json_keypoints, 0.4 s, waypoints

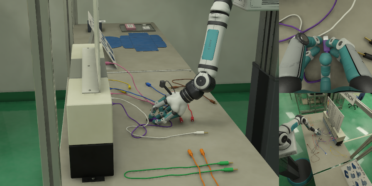R 577 399 15, 73 -21 -66, -67 -43 -61, 28, tips 0 -25 147, 14 -5 147, 11 16 144, 13 -17 93, -18 -9 146. Base. Camera 843 1965 716, -12 -93 -35, -99 12 0
{"arm": {"points": [490.3, 424.0, 93.8, 593.3, 408.7, 29.6, 561.4, 388.4, 0.8], "thumb": [0.0, -24.7, 146.7], "index": [13.9, -5.1, 147.3], "middle": [10.8, 16.0, 143.6], "ring": [12.7, -17.1, 93.4], "little": [-18.4, -9.4, 145.7]}, "base": [0.0, 0.0, 0.000]}

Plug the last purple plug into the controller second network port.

{"arm": {"points": [491.0, 424.3, 92.2, 597.0, 411.5, 30.5, 559.2, 387.7, -3.8], "thumb": [0.0, -24.8, 146.7], "index": [7.4, 0.0, 142.0], "middle": [16.0, 29.1, 149.6], "ring": [12.5, -17.3, 93.7], "little": [-18.3, -9.3, 145.7]}, "base": [0.1, 0.0, 0.000]}
